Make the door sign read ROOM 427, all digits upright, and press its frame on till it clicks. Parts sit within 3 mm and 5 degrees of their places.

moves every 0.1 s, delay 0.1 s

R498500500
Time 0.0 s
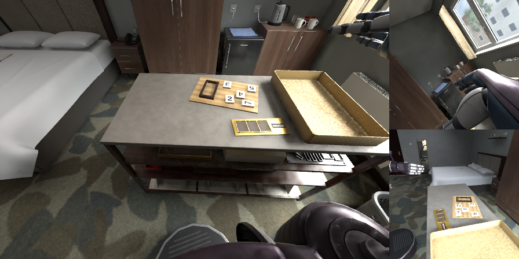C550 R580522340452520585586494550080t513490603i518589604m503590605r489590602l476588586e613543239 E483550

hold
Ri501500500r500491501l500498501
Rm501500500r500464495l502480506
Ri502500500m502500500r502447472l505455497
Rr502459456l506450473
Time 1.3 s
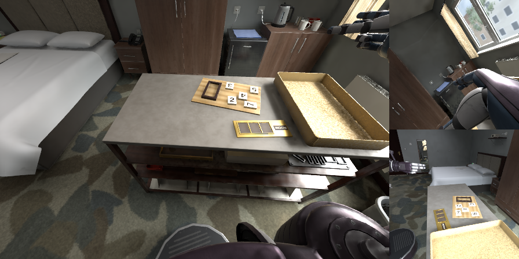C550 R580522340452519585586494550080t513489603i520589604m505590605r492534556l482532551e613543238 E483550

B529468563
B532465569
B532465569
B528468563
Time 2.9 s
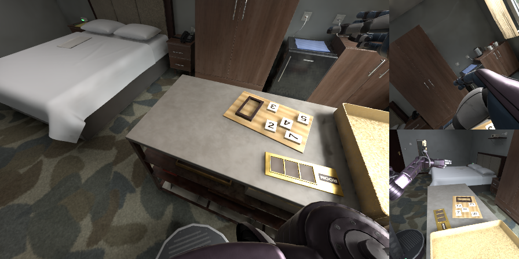C550 R579522340452520585586494550080t513489603i520589604m505590605r492534555l482532551e613543239 E483550

E459496
E424492
E393489
E376488
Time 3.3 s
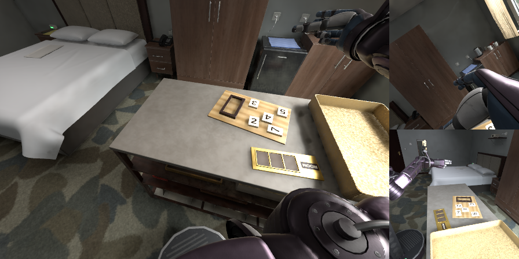C549 R559523352437520575576494565080t513489603i520589604m505590605r492534555l482532551e610543259 E472549

E375488
E393490
E427493
hold
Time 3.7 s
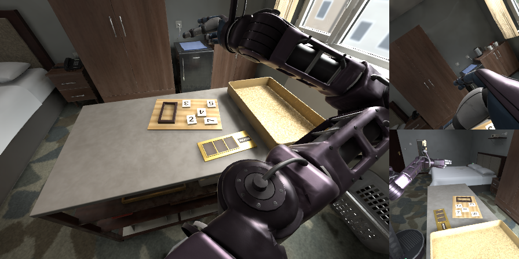C546 R494523365409520536536494593080t513489603i520589604m505590605r492534555l482532551e583544307 E444546

hold
hold
hold
hold
hold
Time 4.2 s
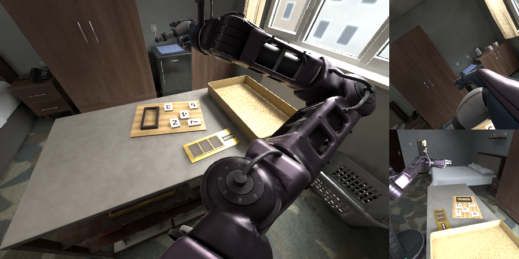C546 R482524363406520527527494596080t513489603i520589604m505590605r492534555l482532551e576544314 E439546

R499502500500500498500t500502501i500498501m500498500
R500506502501501495500t500505501i500492501m500495500
R502516506502501487500t500504501i500493501m500495500
R504527511502502479500t500506501i500495500m500495500
R506539516503502471500t500502501i500501500m500499500
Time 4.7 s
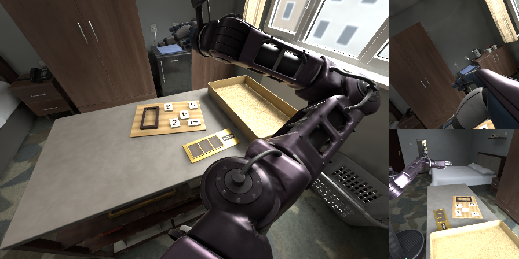C546 R483528365409529529527489596077t513494604i520581606m505585605r492534555l482532551e576543313 E439546

R507547519504502467500t500512502i500496501m500495501r500500499l501501499
R508553521504501465500t500502500i500499500m500497500r500500501
R508554522504501465500t500513501i500493501m500493500r500500499l500500499
R508555522504500467500t501528498i499486500m500486498r500500497l500500498
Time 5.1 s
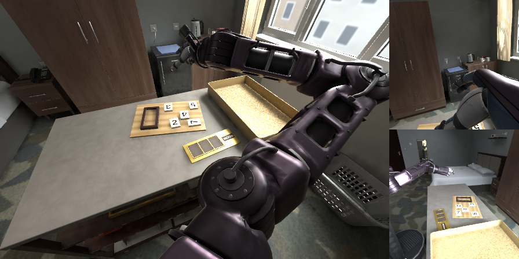C546 R486547373429563533521474594066t513501606i520579606m505580606r492534555l482533550e576537313 E439546

R507555521504499469500t500502500i500499500m500498500r500500499l500499500
R508555521503498471500t500486498i500508499m500506500r500500501l500500501
R508555521503498473500
R508555522502497475500
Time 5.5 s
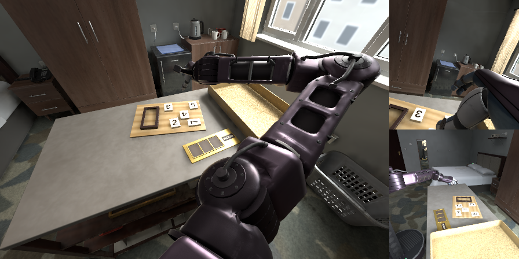C546 R491569381459584535506464593061t513505606i520578606m505578605r492534555l482533550e571534317 E439546

R508556522502497477500
R509556522502496479500
R509555520501496482500
R508548517501496485500
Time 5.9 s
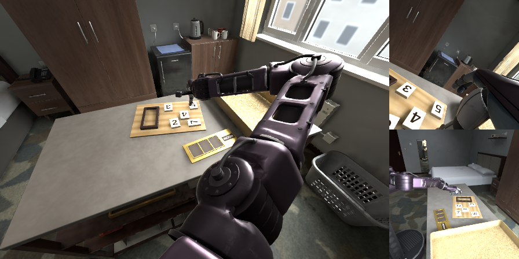C546 R495591390484592536490462592069t513498604i520581606m505580605r492534555l482533550e564537325 E439546

R506539514501496489500
R504525509501497493500
R502513505
R500504501500500499500
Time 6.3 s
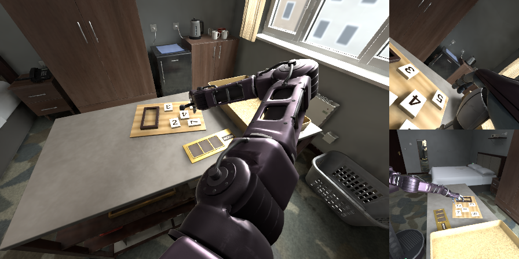C546 R498605395495593536481463591069t513498604i520581606m505580605r492534555l482533550e559542330 E439546

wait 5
R499499499
hold
hold
R499504499495500499500
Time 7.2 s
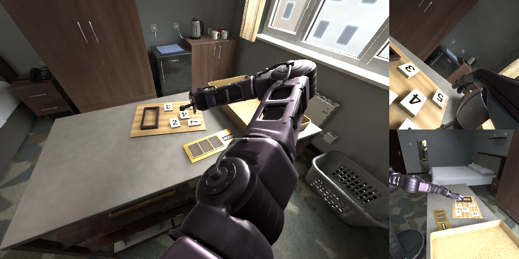C546 R498606396495593536481463591069t513498604i520581606m505580605r492534555l482533550e559543330 E439546

R500511500490500498500
R501521502484500497500
R501528502480500497500
R501534502480501497500
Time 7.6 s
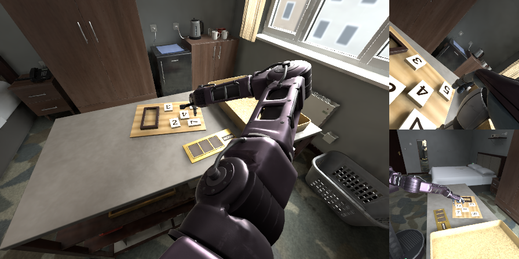C546 R499611396498598522480478596070t513498604i520581606m505580605r492534555l482533550e557544332 E439546

R500538501482501498500
R500539501488500498500
R500537500494500499500
R500530499
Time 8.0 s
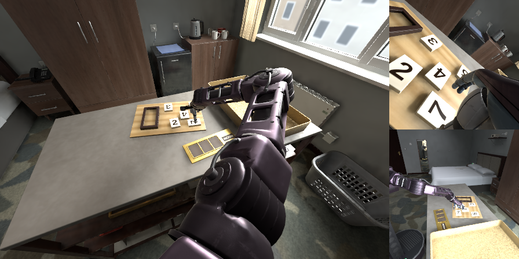C546 R499626396500600501481500598070t513498604i520581606m505580605r492534555l482533550e552550335 E439546

R500521499
R500511499
R500504499
hold
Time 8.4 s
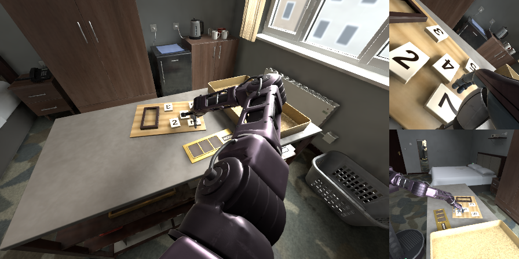C546 R499634396500600500481500598070t513498604i520581606m505580605r492534555l482533550e549554337 E439546

hold
R499500499t500507500i500495500m500494500
Rt500513500i500489500m500488500
Rt500512500i500489500m500488500
R500500499t500511500i500490500m500489500
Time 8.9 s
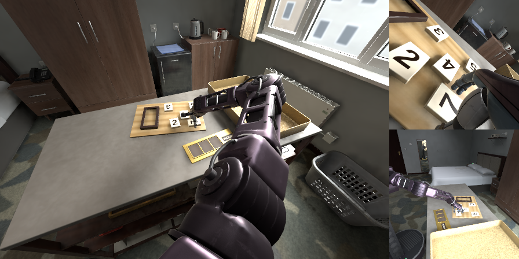C546 R499634396500600500481500598057t513505605i519575606m505574605r492534555l482533550e549554337 E439546

Rt500499500m500498500
Rt500510499i500498500m500496499l500500499
Rt501523496i500493499m500491498r500500498l501500498
Rt502532492i499489498m500487496
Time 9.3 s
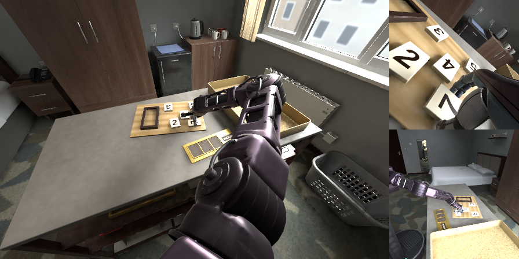C546 R499634396500600500481500598047t513509605i520568606m505568605r492534555l482533550e549554337 E439546

Rt502530493i499487498m500486496r500500498l501500498
Rt502531492i499484498m499483496r500500498l501500498
Rr500500498
R499499499r500500498l500500498
R499496499
R499493499r500500498l500500498
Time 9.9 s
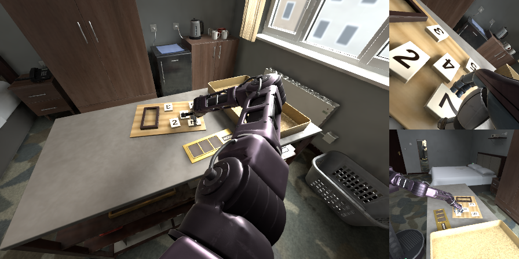C546 R499634396500600500481500598044t513511604i520568606m505568605r492534551l483533546e549554337 E439546

R500488498501499500500
R500485496504497500500r500500498l500501498
R501481490508489500500
R500480481512481500500
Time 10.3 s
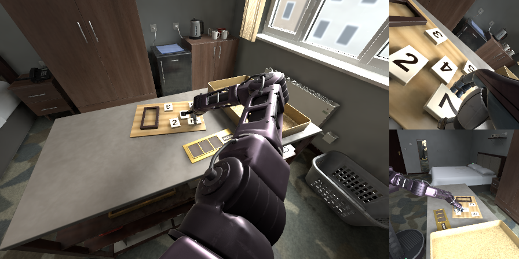C546 R499630395501600502479498598044t513511605i520568606m505568605r492533549l482533544e550552336 E439546

R501480471515471499500r500501499l500501499
R501483464516465497500
R501487461515461494500
R501491461513461492500
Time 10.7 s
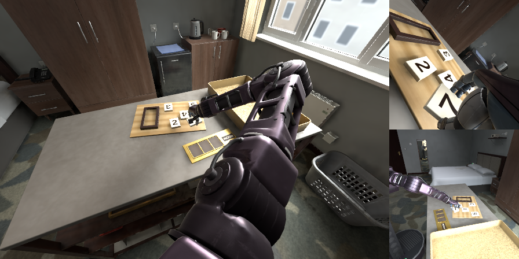C546 R500623387498598521448481583044t513511605i520568606m505568605r492534548l482535543e558542331 E439546

R501496461509461490500r499501499
R501498462505461489500
R501501463500460489500
R501503465496459490500
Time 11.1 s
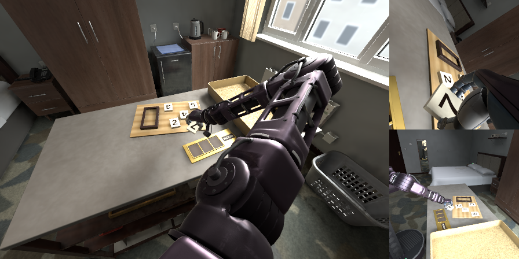C546 R500621373496595532412481544044t513511605i520568606m505568605r491535547l482535543e565538325 E439546

R501506466492460492500
R501507466490459494500
R501509468489461496500
R501509471490464498500
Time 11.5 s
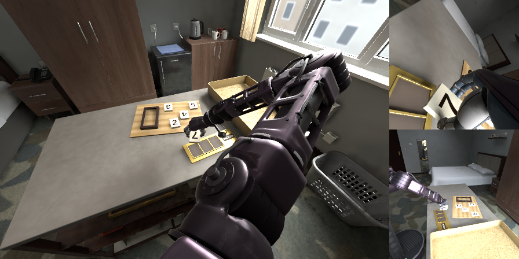C546 R500623359491597522400493494044t513511605i520568606m505568605r491535547l482535543e565536324 E439546

R500509478491473500500
R499508486493482501500
R498506493495491501500
R499504497
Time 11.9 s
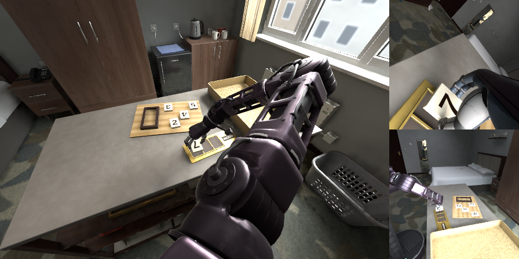C546 R501626349487599506410491458044t513511605i520568606m505568605r491535547l482535543e563540327 E439546

hold
hold
hold
R498502502
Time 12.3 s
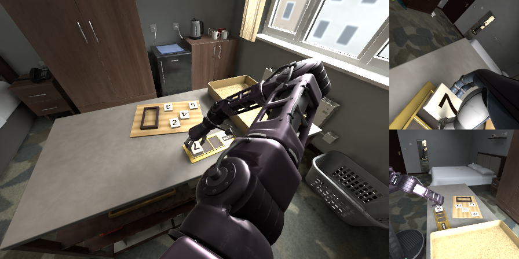C546 R501627349486599503411489455044t513511605i520568606m505568605r491535547l482535543e562541327 E439546

R498504504500499500500
R498508504
R499510502
R499509500
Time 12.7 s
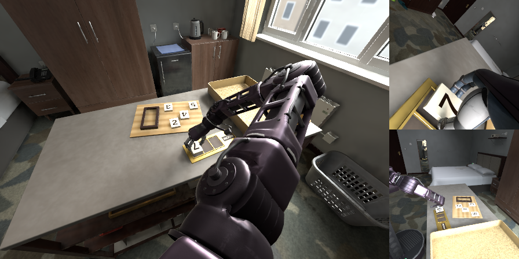C546 R501630350486599503412489455044t513511605i520568606m505568605r491535547l482535543e561543329 E439546

R499507499
R500504498
R501502498
R502500499500500499500
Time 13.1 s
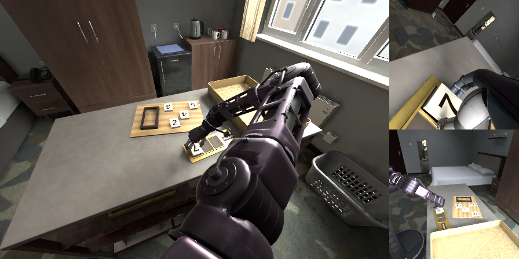C546 R501632350486599503411489455044t513511605i520568606m505568605r491535547l482535543e560545330 E439546

R503501498500500498500
R501501499499500495500
R499502499498500493500
R497503500498500491500
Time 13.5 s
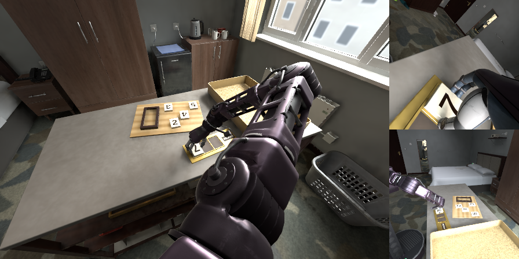C546 R502633350490599502411492455044t513511604i520568606m505568605r491535547l482535543e560544330 E439546

R497504500499500492500
R497502500499500495500
hold
R498500500500500499500
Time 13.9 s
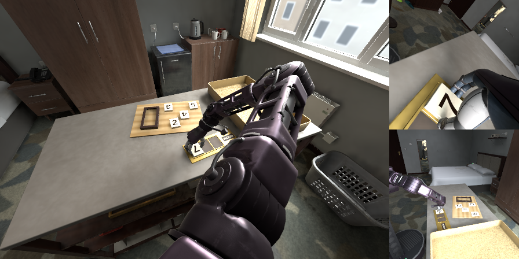C546 R501634350499600500411499455044t513511604i520568606m505568605r491535547l482535543e557545332 E439546

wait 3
Rt501516497i499492499m500492498
Rt500501500i500499500m500499500
Rt500498500i500502500m500502500
Rt500497500i500504500m500504500
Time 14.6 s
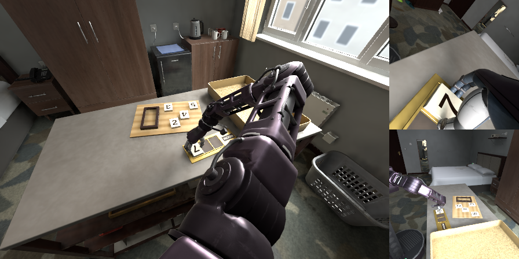C546 R501634350499600500411500455046t513510604i520568606m505568605r491535547l482535543e557545332 E439546

Rt500490500i500511500m500511500r500500501l500500501
Rt500478497i500519498m500524499r500499505l500499504
R499500499t500482498m500518499r500499504
Rt500491499i500508499m500509500l500499502
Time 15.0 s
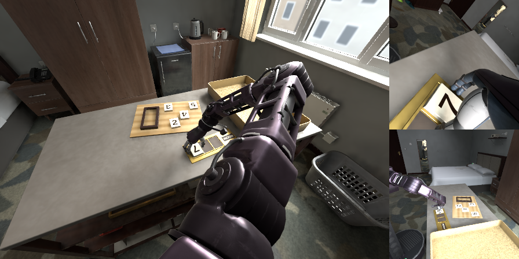C546 R501634350499600500411500455071t513498604i520581606m505581606r491535549l482534544e557545332 E439546

Rr500500502l501499503
Rm500499500l501499503
Rr500500502l501500503
Rr500500502
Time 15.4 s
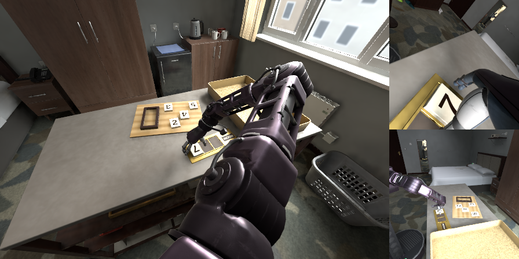C546 R501634350499600500411500455080t513489603i520589604m505590605r491534552l482533548e557545332 E439546

Rl500500501
Rr500500502
R499498499
R499495499
R499490500501501500500
R499484501502502500500
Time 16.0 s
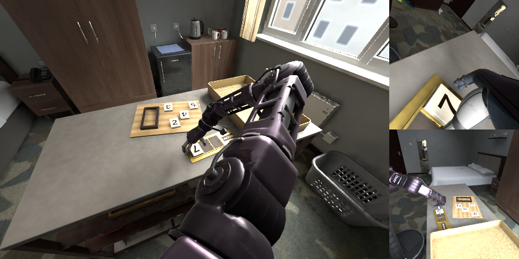C546 R501633350499600501411500455080t513489603i520589604m505590605r491534555l482533550e557544332 E439546

R498480506504506501500
R496478515508514502500
R493479526511524504500
R491481536514533507500
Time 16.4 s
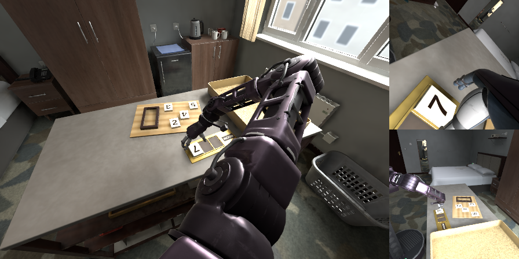C546 R500627353499600506407501463080t513489603i520589604m505590605r491534556l482533550e560539329 E439546

R490486542514538510500
R489491545514540512500
R488496546511540513500
R487498547508540514500
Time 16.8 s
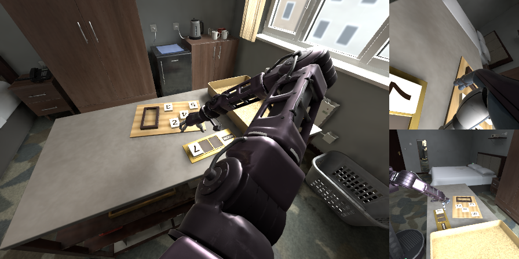C546 R497621369495597525401493508080t513489603i520589604m505590605r491534556l482533550e561535327 E439546

R488500548505540514500
R488500548502540515500
R488500548501539515500
R488500548500539516500
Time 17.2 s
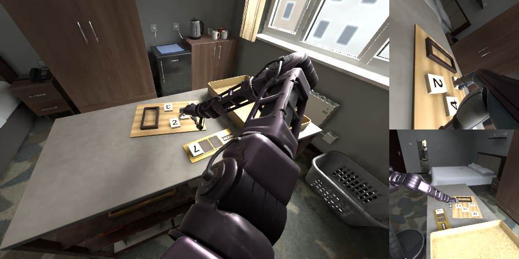C546 R493620387493594535421474555080t513489603i520589604m505590605r491534556l482533550e556540332 E439546

R489500546500538515500
R489500544500536515500
R491500536499530512500
R493501524499521508500
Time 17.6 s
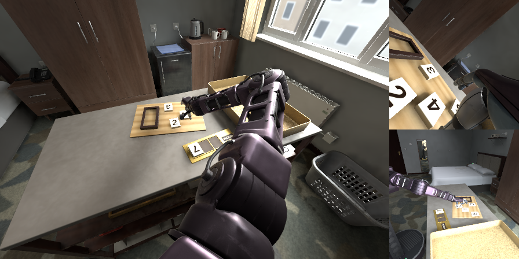C546 R489620405492592538464462585080t513489603i520589604m505590605r491534556l482533550e549553337 E439546

R496500513500512504500
R497500505501505502500
hold
hold
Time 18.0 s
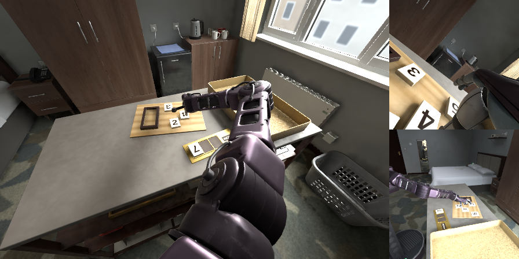C546 R487620412493592538484461591080t513489603i520589604m505590605r491534556l482533550e544560339 E439546

R500499499
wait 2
R498504500492500498500
R497509501483500496500
R495516503476500495500
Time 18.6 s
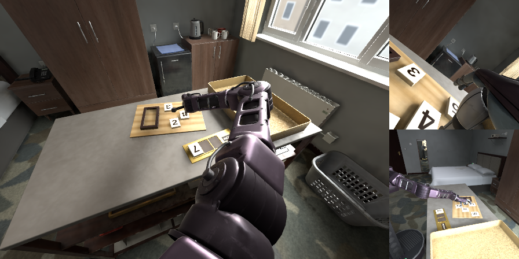C546 R487621413493593536484464592080t513489603i520589604m505590605r491534556l482533550e544560339 E439546

R494520502474500495500
R494523500479500496500
R496522499486499498500
R499519499
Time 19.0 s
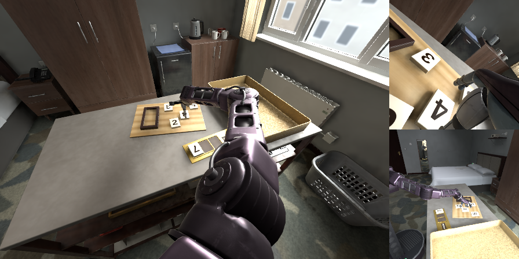C546 R485628413499600505483495598080t513489603i520589604m505590605r491534556l482533550e536567341 E438546

R500512499
R500506498
R500502498
hold
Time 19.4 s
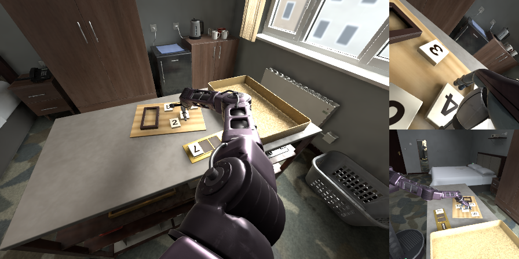C546 R485634413500600500482500598080t513489603i520589604m505590605r491534556l482533550e533570341 E439546

hold
hold
Rt500512501i500488501m500487500
hold
R500498499t500514501i500489500m500488500
